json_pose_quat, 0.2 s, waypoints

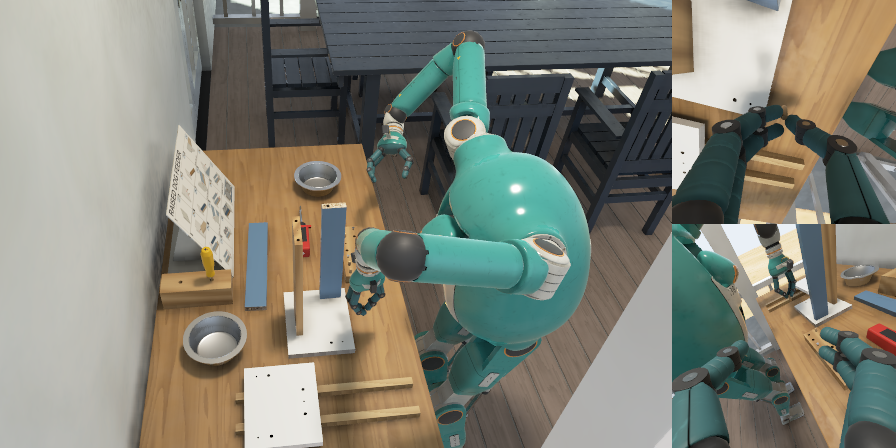R 203 -346 232, 25 92 -30, 90 -33 -28, 79, tips 0 -49 145, 12 48 147, -12 48 147. L 335 47 119, -1 0 -100, -97 -23 1, 1, tips 0 10 145, 12 -9 147, -12 -7 146. Base. Camera 573 957 1283, -12 -72 -68, -99 13 4
{"right": {"position": [0.203, -0.346, 0.232], "rotation": [0.425, -0.707, -0.390, -0.409], "gripper": 0.079, "thumb": [0.000, -0.049, 0.145], "index": [0.012, 0.048, 0.147], "middle": [-0.012, 0.048, 0.147]}, "left": {"position": [0.335, 0.047, 0.119], "rotation": [0.003, 0.783, -0.622, -0.003], "gripper": 0.001, "thumb": [0.000, 0.010, 0.145], "index": [0.012, -0.009, 0.147], "middle": [-0.012, -0.007, 0.146]}, "base": [0.000, 0.000, 0.000]}

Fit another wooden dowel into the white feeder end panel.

{"right": {"position": [0.204, -0.346, 0.232], "gripper": 0.080, "thumb": [0.000, -0.050, 0.145]}, "left": {"position": [0.376, 0.068, 0.110], "rotation": [0.001, 0.796, -0.606, -0.002], "gripper": 0.000, "thumb": [0.000, 0.009, 0.145], "index": [0.012, -0.008, 0.147]}}
